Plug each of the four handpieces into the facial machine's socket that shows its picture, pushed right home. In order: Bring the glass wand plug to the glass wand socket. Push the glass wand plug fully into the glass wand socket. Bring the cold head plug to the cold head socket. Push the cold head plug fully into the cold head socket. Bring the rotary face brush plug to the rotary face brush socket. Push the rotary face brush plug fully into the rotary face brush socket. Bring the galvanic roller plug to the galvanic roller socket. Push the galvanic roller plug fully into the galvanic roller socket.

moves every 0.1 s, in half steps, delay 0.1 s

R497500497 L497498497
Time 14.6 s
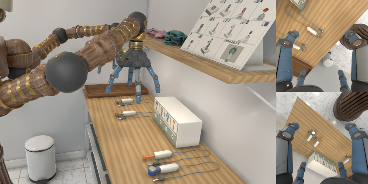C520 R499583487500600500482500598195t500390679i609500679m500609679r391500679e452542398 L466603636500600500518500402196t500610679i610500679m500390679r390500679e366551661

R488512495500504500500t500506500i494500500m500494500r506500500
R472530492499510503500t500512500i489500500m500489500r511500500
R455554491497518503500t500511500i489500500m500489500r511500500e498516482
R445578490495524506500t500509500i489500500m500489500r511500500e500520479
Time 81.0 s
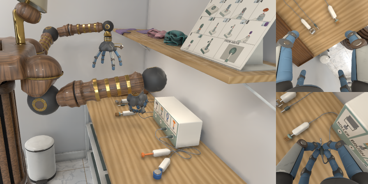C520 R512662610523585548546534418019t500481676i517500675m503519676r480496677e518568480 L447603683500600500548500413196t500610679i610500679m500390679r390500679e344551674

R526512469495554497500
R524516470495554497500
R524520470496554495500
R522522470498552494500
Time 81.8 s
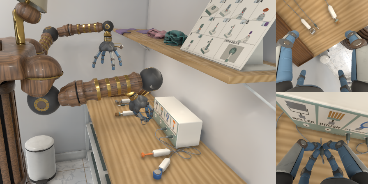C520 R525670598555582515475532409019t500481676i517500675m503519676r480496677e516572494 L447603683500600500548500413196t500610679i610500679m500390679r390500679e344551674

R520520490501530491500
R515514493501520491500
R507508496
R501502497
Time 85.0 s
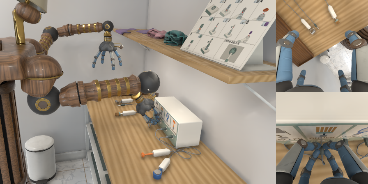C520 R539675599562578504460536416020t500481676i517500675m503520677r480496677e514579502 L447603683500600500548500413196t500610679i610500679m500390679r390500679e344551674

R496510495514494479500t500498502i503500502m497499500r501504500
R494512494516492476500t500497502i504500502m497500500r500503500
R492514494516492476500r499503501
R490514495512492479500t500498500i503500501m497501500
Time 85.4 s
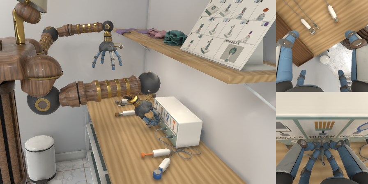C520 R539676599571570512468547418022t500479677i519500676m503520677r480497677e515580501 L447603683500600500548500413196t500610679i610500679m500390679r390500679e344551674

R490510495510492484500r499502500
R492504496507494489500t500500501i501500501m500500501r500501500
R494502495506498492500
R497496497505500488500
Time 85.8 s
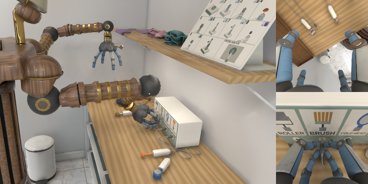C520 R537678599578559521479556420025t500477678i522500677m500521677r479500677e515583500 L447603683500600500548500413196t500610679i610500679m500390679r390500679e344551674

R497492497503500484500t500501500
Ri499500500m500499500
R499496498501500497500
hold
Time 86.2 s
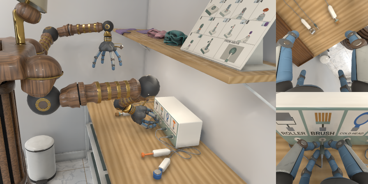C520 R537677599582552523484560422024t500478679i522500678m500521678r479500677e514584502 L447603683500600500548500413196t500610679i610500679m500390679r390500679e344551674

Rr501500501
hold
Rr501500500
Rt500501500i499500500m500499500
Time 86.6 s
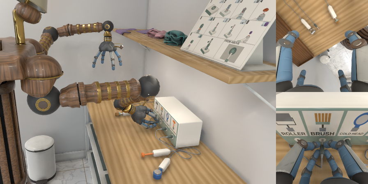C520 R537677599582552523484560422023t500478678i521500678m500521678r480500678e514584502 L447603683500600500548500413196t500610679i610500679m500390679r390500679e344551674

hold
Rr501500500
Rt500505497i492500496m500492496r508500496
R499498496501500497500t500514492i479500488m500479487r521500488
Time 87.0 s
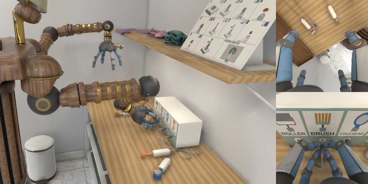C520 R537677599582552523484560422022t500479678i520500678m500520678r480500678e514584502 L447603683500600500548500413196t500610679i610500679m500390679r390500679e344551674

Rt500523485i468500477m500467476r533500477
R499500498501500497500t500523484i465500473m500466474r535501473
R501500497501500496500t500522485r533501475
R501500496500500494500i466500474m499468476
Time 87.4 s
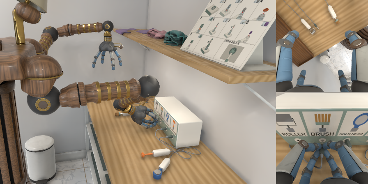C520 R537677599584550523485561423011t500484675i517500676m501515675r485499675e514584503 L447603683500600500548500413196t500610679i610500679m500390679r390500679e344551674

R501502496503500495500i466500475r532502476
R501502497503500495500
R503500497501500496500
R508500500
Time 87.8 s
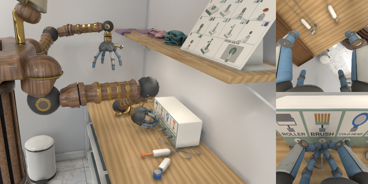C520 R538677599586546524488563423011t500484675i516500676m501515675r485499675e514585504 L447603683500600500549500413196t500610679i610500679m500390679r390500679e344551674

R511500501
R513500500
R515500502
R517500501
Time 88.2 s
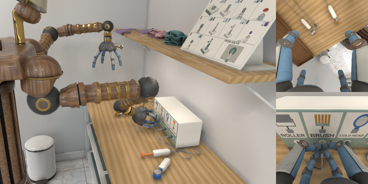C520 R539677599586545524488563423011t500484675i516500676m500515675r485499675e514586504 L447603683500600500548500413196t500610679i610500679m500390679r390500679e344551674

R517500501
R520500502
R521498502
R526498502e500498500
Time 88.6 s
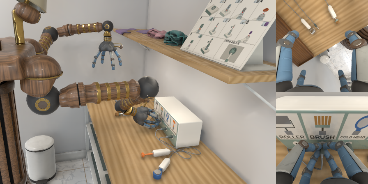C520 R541677600586546524488563423011t500485675i516501675m500515675r485500675e514586504 L447603683500600500549500413196t500610679i610500679m500390679r390500679e344551674

R528500504e500498500
R522500504e500500500
R520500502e500502500
Re500502500
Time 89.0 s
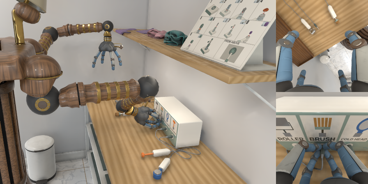C520 R543677600586546524488563423011t500485674i516501675m500516675r485500675e514585504 L447603683500600500548500413196t500610679i610500679m500390679r390500679e345551674

R517500501
R513500500
R510500499
hold
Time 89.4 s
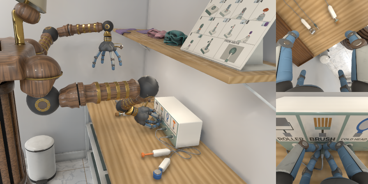C520 R543677600586545524488563423011t500485674i516501675m500516675r485500675e514585504 L447603683500600500548500413196t500610679i610500679m500390679r390500679e345551674

hold
R508498498501500502500t500517489i471499480m500470480r528500480
R503498497499500504500t500507496i487499493m500487493r513500493
R499498496498502507500t500500499i500501500m499500500r500501500
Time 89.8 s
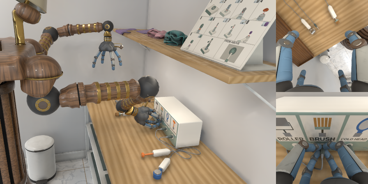C520 R543677600585546524488563423011t500485675i516501676m500516676r485500675e514585503 L447603683500600500548500413196t500610679i610500679m500390679r390500679e345551674

R495496497498502507500t500499500i500501500m500501500r499500500
R492496496498500507500i500500499m500500499r500500499
R488496495i499500499
R490496495499500504500t500502499m500498499
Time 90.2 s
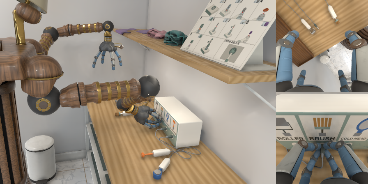C520 R542677600583550523485561422016t500483675i519501676m501519677r483500676e514584502 L447603683500600500548500413196t500610679i610500679m500390679r390500679e344551674

R492496496i498500499m499497499r503501499
Ri497500499
Rt500503498m499496498
Ri496500498r503501498
Rr504501498
Rt500497502i497499499r503500499
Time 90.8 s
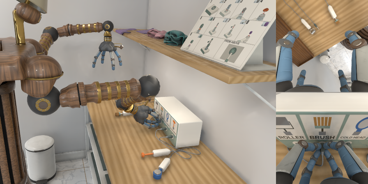C520 R541677599583551523484560422015t500484675i518501676m501519677r483500676e515584502 L447603683500600500548500413196t500610679i610500679m500390679r390500679e344551674

Rt500507496i483499490m499482489r517500490
R497498497502500499500t500517489i470499479m499469478r530500479
R499498498501500497500t500521486i466499475m500466475r534501475
hold
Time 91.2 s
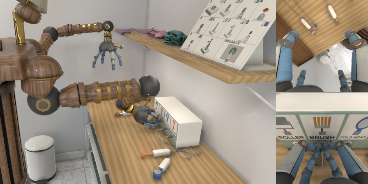C520 R541677599583551523484561422012t500484674i517501676m501516676r485499676e515584502 L447603683500600500548500413196t500610679i610500679m500390679r390500679e344551674

R497498499501500497500
R497498499501500496500
R499498498501498496500
R499498498503498495500
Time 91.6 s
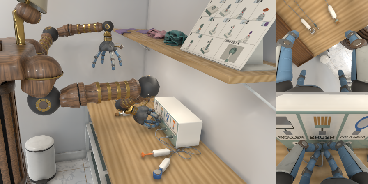C520 R541677599585548523486562422011t500485674i517501676m501516676r485499675e514585503 L447603683500600500548500413196t500610679i610500679m500390679r390500679e344551674

hold
R502498499501500497500
R504498499
R508498500
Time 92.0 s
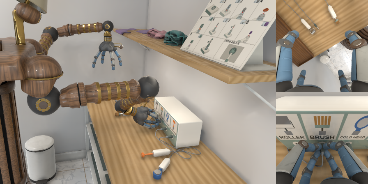C520 R541677600586545524488563423011t500485674i517502676m501516675r485499675e514585504 L447603683500600500548500413196t500610679i610500679m500390679r390500679e344551674

R513500500
R515500502
R518500503
R516500503
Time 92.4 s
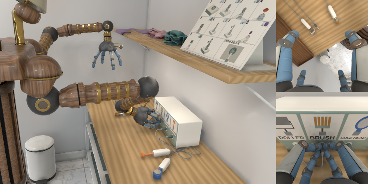C520 R542677600586545524488563423011t500486674i517502675m500516675r485499675e514586504 L447603683500600500549500413196t500610679i610500679m500390679r390500679e344551674

hold
hold
R513500500
R508500500
hold
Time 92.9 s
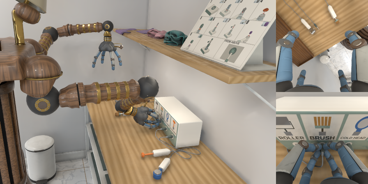C520 R542677600586545524488563423011t500486674i516502675m500516676r485499675e514586504 L447603683500600500548500413196t500610679i610500679m500390679r390500679e345551674

hold
R508500500
hold
Rt500514491i474499483m500474483r525501483
R504498501t500505497i491499495m500490495r509500495
R498496501500500500500t500499500i501500500m500501500r499500500
R491492499t500499500i501500500
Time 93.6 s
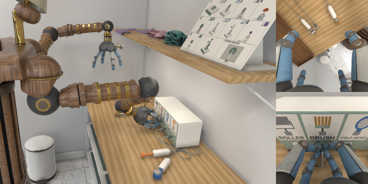C520 R541677600586545524488563423013t500485674i517502676m501517676r485499676e514586504 L447603683500600500548500413196t500610679i610500679m500390679r390500679e345551674

R482484495t500498500i501500500m500501500r499500500
R459468488t500497500i502500499m500500499r499500499e496480508
R438454482t500493501i507499500m499504498r493500499e495468506
R430450478t500485503i514499502m499513500r484500501
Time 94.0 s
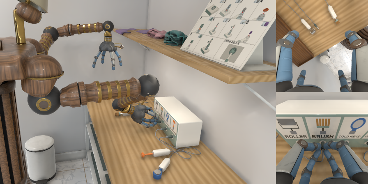C520 R535672599586545524488563423018t500482674i519502675m501520677r483499676e514583504 L447603683500600500548500413196t500610679i610500679m500390679r390500679e344551674

R437458478t500479504i520498503m499520502r478501503
R464472486t500482503i518499503m500518503r481501503
R489492493t500489502
Rt500495501
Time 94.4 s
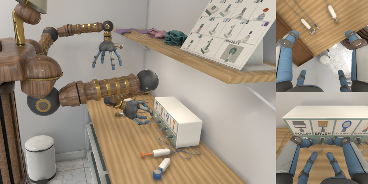C520 R524665595586545524488563423059t500461678i539501678m500539678r461500678e513578505 L447603683500600500549500413196t500610679i610500679m500390679r390500679e344551674

Ri502499500
Rr499500500 L494500495t500497500i497500500m500503500r503500500
L477512488502506499500t500492500i491500500m500508500r508500500
Ri501500500 L459526481501514497500t500488500i488500500m500512500r512500500
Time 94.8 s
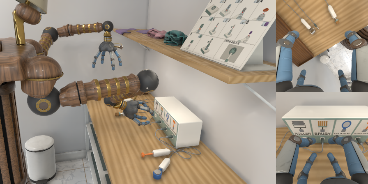C520 R525665595586545524488563423065t500458679i542500679m500542679r458500679e513578505 L445605682500600500547500412193t500606679i606500679m500394679r394500679e342552674

L442548474501522497500t500490500i489500500m500511500r511500500e441530506
L434568468504530499500t500492500i489500500m500511500r511500500e435540506
L436580463504538499500t500495500i489500500m500511500r511500500e437552505
L444584463504542499500t500495500i489500500m500511500r511500500e442560503
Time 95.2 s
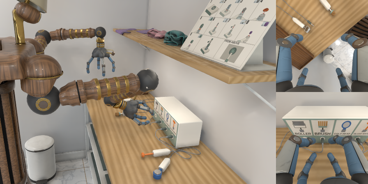C520 R524665596586545524488563423065t500458679i543500679m500542679r458500679e513578505 L433617677502600502530502405169t500595679i593500679m500407679r407500679e331557675

L444584463505542496500t500494500i489500500m500511500r511500500e439562498
L443580463506540494500t500493500i489500500m500511500r511500500e431564492
L451572469508532491500t500492500i488500500m500511500r511500500e436560489
L463564476508524491500t500491500i488500500m500511500r511500500e444556488
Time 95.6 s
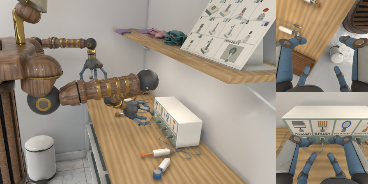C520 R525665595586545524488563423065t500458679i543500679m500542679r458500679e513578505 L421635670507600506499506400147t500587679i579500679m500420679r420500679e315570674

L476552484506516494500t500491500i488500500m500512500r512500500e462544491
L486538490505510494500t500491500i488500500m500512500r512500500
L494518494503506497500t500491500i488500500m500512500r512500500
Lt500491500i488500500m500512500r512500500
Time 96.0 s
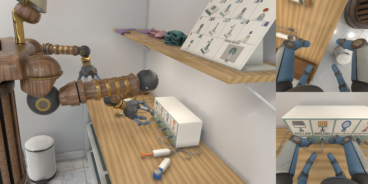C520 R525665595586545524488563423065t500458679i543500679m500542679r458500679e513578505 L417646668513599510488511401122t500576679i565500679m500434679r434500679e305580672

L499496496t500489500i488500500m500512500r512500500
Lt500488500i488500500m500513500r512500500
Lt500488500i487500500m500513500r513500500
Lt500487500i494500500m500507500r511500500
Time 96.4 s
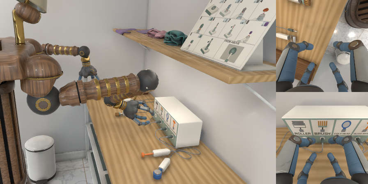C520 R525665595586545524488563423065t500458679i543500679m500542679r458500679e513578505 L417646668513599510487512401094t500562679i551500679m500449679r448500679e304581671

Lt500487500i494500500m500506500r506500500
L497496497t500487500m500504500r504500500
Lt500497499i492500498m500508498r507500498
Lt500488496i480500493m500520493r520500493
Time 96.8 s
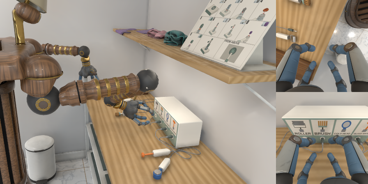C520 R525665595586545524488563423065t500458679i543500679m500542679r458500679e513578505 L417646668513599510488512401071t500546679i544500679m500456679r457500679e304581671

L499498496t500497499i497500499m500503499r503500499
R499498498 Lt500488497i489500496m500511496r511500496
R499496498 L499496496t500502502i511500504m500489504r489500504
R499488498e499494503 L499488496i509500503m500491503e503492501
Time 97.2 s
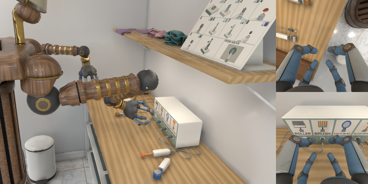C520 R525665596586545524488563423065t500458679i543500679m500542679r458500679e513578505 L417646667513599510488512401051t500538677i532500675m500468675r468500675e304581671

R499478496e499482503 L499478498e503482503
R499468496e499472503 L499468498r495500501e503470503
R499460498e499466503 L499460496e505464503
R499452498e500460500 L499452496e505462503
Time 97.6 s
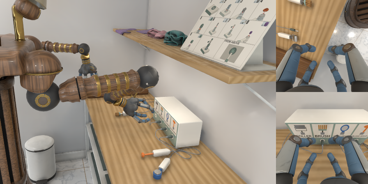C520 R525660595586545524488563423065t500458679i543500679m500542679r458500679e513573505 L417641667513599510488512401065t500542679i542500679m500458679r458500679e304576671

R499448498e500456500 L499448498e505458503
R499452496e499458503 L499452498e505458503
R499458496e499462503 L501456496e505460503
R499462498e499466503 L501462496e503464503
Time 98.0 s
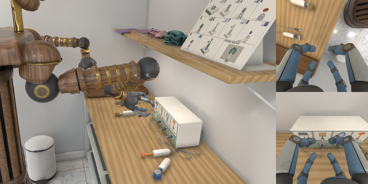C520 R525649595586545524488563423065t500458679i543500679m500542679r458500679e513564505 L417630667513599510488512401065t500542679i542500679m500458679r457500679e304567671

R499460498e499466503 L499460498e503466503
R499460498e499464504 L499460498e503464501
R499462496e499466504 L499462496e503464501
R499460496e499464503 L499460496e503464503
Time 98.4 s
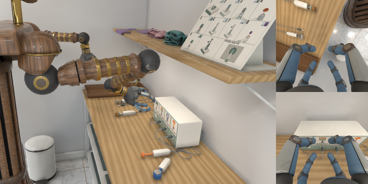C520 R525641596586545524488563423065t500458679i543500679m500542679r458500679e513555505 L417622667513599510488512401065t500542679i542500679m500458679r457500679e304558671

R499460498e499464503 L499458498e503462503
R499458498e499464503 L499458498e503464503
R499460496e499464503 L499460496e503464503
R499460496e499464503 L499460496e503462503
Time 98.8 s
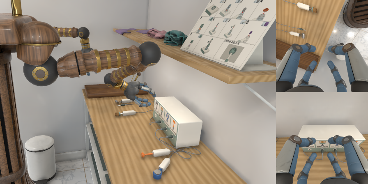C520 R525632596586545524488563423065t500458679i543500679m500542679r458500679e513546505 L417613668513599510488512401065t500542679i542500679m500458679r457500679e304549671

R499458498e499464503 L499458496e503462503
R499458498e499464503 L499458496e503464503
R499458496e499464503 L499458496e503464503
R499460496e499462503 L499458498e505462503
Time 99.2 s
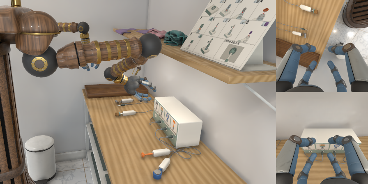C520 R525623596586545524488563423065t500458679i543500679m500542679r458500679e513538505 L417604667513599510488512401065t500542679i542500679m500458679r457500679e304541671

R499462498e499466504 L499460498e505464503
R499460498e499464504 L499458496e505464503
R499460496e499462504 L499460496e503462503
R499468496e499468504 L499468496e503464503
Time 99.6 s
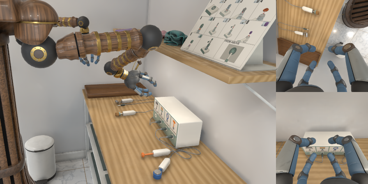C520 R525614596586545524488563423065t500458679i543500679m500542679r458500679e513529505 L417595667513599510488512401065t500542679i542500679m500458679r457500679e304532671

R499478496e499480504 L499478496e505478503
R499488496 Le505492503
hold
hold
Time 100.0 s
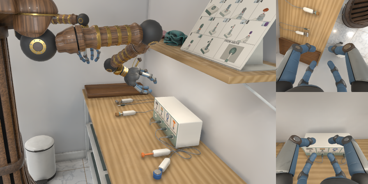C520 R525611596586545524488563423065t500458679i543500679m500542679r458500679e513524505 L417592667513599510488512401065t500542679i542500679m500458679r457500679e304526671

hold
hold
R499498496 L499496496 B500503494
B501510480
B503518462
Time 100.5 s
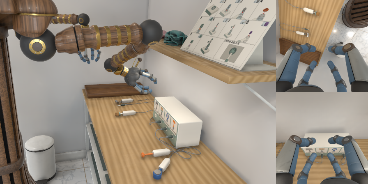C520 R525611594586545523487563423065t500458679i543500679m500542679r458500679e513523505 L418592667513599510486512402065t500542679i542500679m500458679r457500679e305526672

B504524448
B505528441
B505530439
B505528442
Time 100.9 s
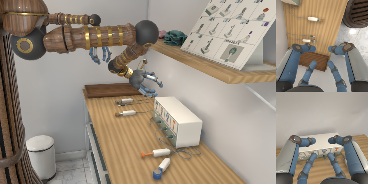C520 R534611577589545508475563426065t500458679i543500679m500542679r458500679e508524492 L441592667514599508470512405065t500542679i542500679m500458679r457500679e326527688

B504523450
B503516465
B501507482
hold
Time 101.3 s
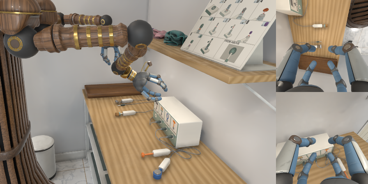C520 R539611562589545496465563430065t500458679i543500679m500542679r458500679e500523479 L459592664515599506458512410065t500542679i542500679m500458679r457500679e353526702

hold
hold
hold
hold
